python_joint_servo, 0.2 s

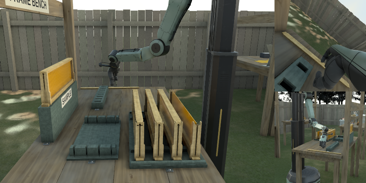R joints 26 17 67 -33 -61 60, 567 -334 33, 1 -2 -100, 24 -97 2, 23, tips 22 27 129, 23 86 131, 8 52 90, -13 48 80. Torso joints 805. Base. Camera 210 1367 440, 9 -96 -26, -100 -10 0
arm.servo_j([0.457, 0.289, 1.177, -0.569, -1.070, 1.044])
arm.gripper.move(0.023)
arm.move_thumb(0.022, 0.027, 0.129)
arm.move_index(0.023, 0.086, 0.131)
arm.move_middle(0.008, 0.052, 0.090)
arm.move_ring(-0.013, 0.048, 0.080)
torso.move(0.805)
base.move(0.000, 0.000, 0.000)

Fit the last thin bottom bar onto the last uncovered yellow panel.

arm.servo_j([0.496, 0.381, 1.001, -0.611, -1.006, 1.124])
arm.move_thumb(0.022, 0.026, 0.129)
